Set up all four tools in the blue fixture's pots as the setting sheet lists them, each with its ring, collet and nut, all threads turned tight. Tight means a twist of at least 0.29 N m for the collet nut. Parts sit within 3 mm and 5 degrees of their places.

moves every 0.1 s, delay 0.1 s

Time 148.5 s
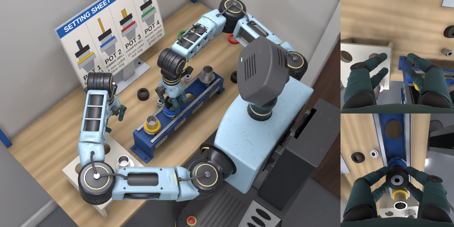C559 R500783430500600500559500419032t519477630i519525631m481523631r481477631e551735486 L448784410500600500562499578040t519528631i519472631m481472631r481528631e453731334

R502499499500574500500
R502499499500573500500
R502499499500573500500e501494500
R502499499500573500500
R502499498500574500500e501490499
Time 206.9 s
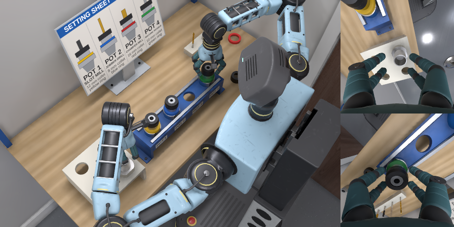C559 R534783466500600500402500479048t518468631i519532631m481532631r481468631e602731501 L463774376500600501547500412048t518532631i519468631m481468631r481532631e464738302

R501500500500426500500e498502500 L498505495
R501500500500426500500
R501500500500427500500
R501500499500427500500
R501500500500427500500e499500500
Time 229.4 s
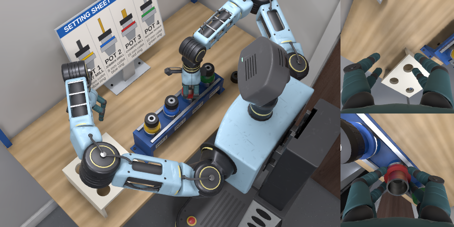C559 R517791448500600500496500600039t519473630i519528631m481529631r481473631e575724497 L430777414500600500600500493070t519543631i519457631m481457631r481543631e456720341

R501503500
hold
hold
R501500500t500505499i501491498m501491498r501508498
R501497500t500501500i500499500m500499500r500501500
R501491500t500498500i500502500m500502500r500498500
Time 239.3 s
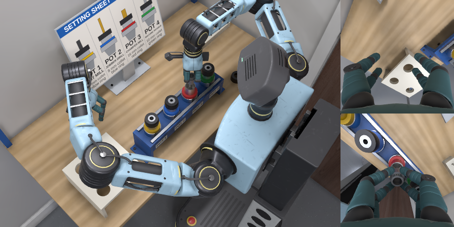C559 R517772448500600500495500600009t519488630i519513630m481513630r481487630e575724497 L430777414500600500600500493070t519543631i519457631m481457631r481543631e456720341

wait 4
R501500500
R502500500
hold
hold
hold
R501507500
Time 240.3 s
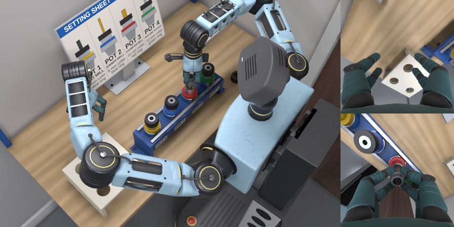C559 R517772448500600500495500600009t519488630i519513630m481513630r481487630e575725497 L430777414500600500600500493070t519543631i519457631m481457631r481543631e456720341

R501514500
R501519500
R501518500
R501515499
R501511499500500500500
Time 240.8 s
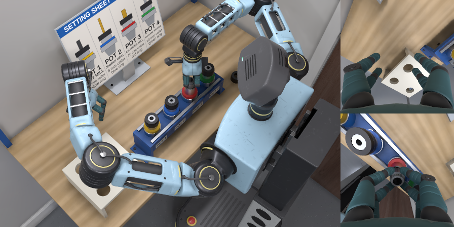C559 R517778448500600500495500600009t519488630i519513630m481513630r481487630e575727498 L430777414500600500600500493070t519543631i519457631m481457631r481543631e456720341

R501506499
R501503500
hold
hold
hold
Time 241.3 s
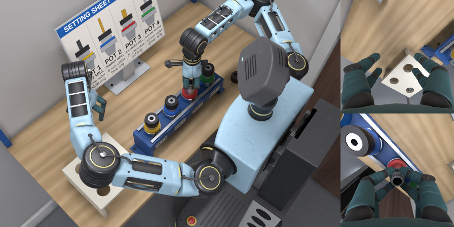C559 R517781448500600500495500600009t519488630i519513630m481513630r481487630e575729498 L430777414500600500600500493070t519543631i519457631m481457631r481543631e456720341

Rt500501500m500496499r500503500
Ri500499500m500499500r500501500
R501499499500499500500t500499500i500501500m500501500r500499500
Rt500497500i500504500m500503500r500497500
R501498499t500495500i500505500m500505500r500495500
R501496500500501500500t500481500i500519500m500519500r500482500
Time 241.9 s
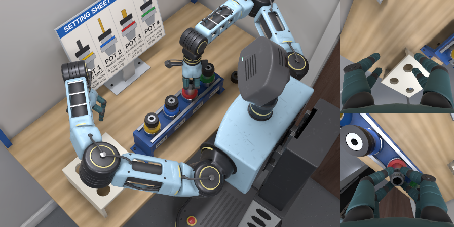C559 R517781448500600500495500600012t519486631i519514631m481515630r481485631e575729498 L430777414500600500600500493070t519543631i519457631m481457631r481543631e456720341

R502490500500500500500t500482500r500482500
R504482502500497500500t500487500r500487500
R511475507500489500500i500506500m500506500r500494500
R520471514500480500500
R533474524500471500500
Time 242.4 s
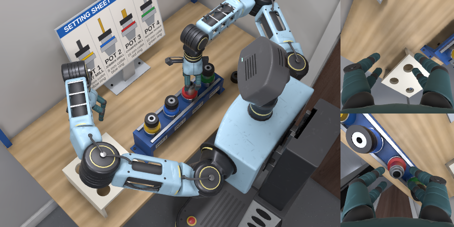C559 R518776449500600500491500600049t519467631i519532631m481533631r481468631e576727498 L430777414500600500600500493070t519543631i519457631m481457631r481543631e456720341

R544480533500466500500e556504508
R552487538500462499500
R556493540500461499500
R557498541500460499500
R557502541501460499500
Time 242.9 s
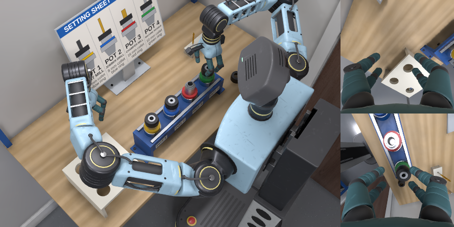C559 R534768461499600499449500586050t519467631i519533631m481533631r481467631e598729501 L431776414500600500600500493070t519543631i519457631m481457631r481543631e456720341

R556509541501460499500
R555517539501460498500
R551528536501460498500
R546538533501460498500
R539548527501460499500
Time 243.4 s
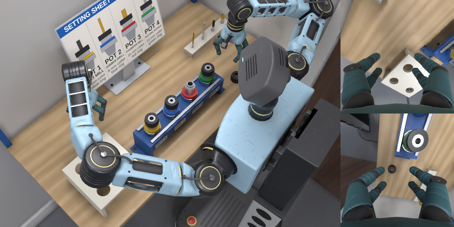C559 R556773478499600499411499546050t519467631i519533631m481533631r481467631e628738493 L431776414500600500600500493070t519543631i519457631m481457631r481543631e456720341

R532555522501460499500
R524561516501460499500e528508474 Le500500502
R518563511501461499500
R512559506501465500500
R508551503501470500500
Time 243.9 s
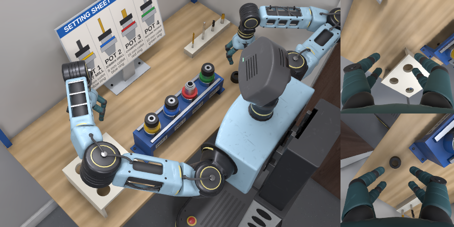C559 R567794487500600499400500493050t519467631i519533631m481533631r481467631e644742481 L431776414500600500600500493070t519543631i519457631m481457631r481543631e456720341

R505538501501477500500
R503525499501484500500
R501514499
hold
hold
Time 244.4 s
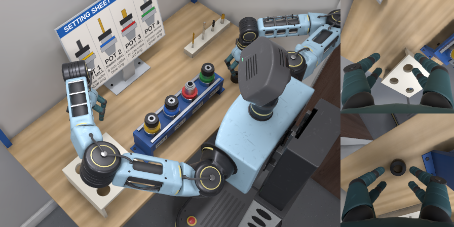C559 R569810488501600500407501463050t519467631i519533631m481533631r481467631e644742480 L431776414500600500600500493070t519543631i519457631m481457631r481543631e456720341

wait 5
R500499499
hold
hold
R500509498500500501500
R500519497
R500527497
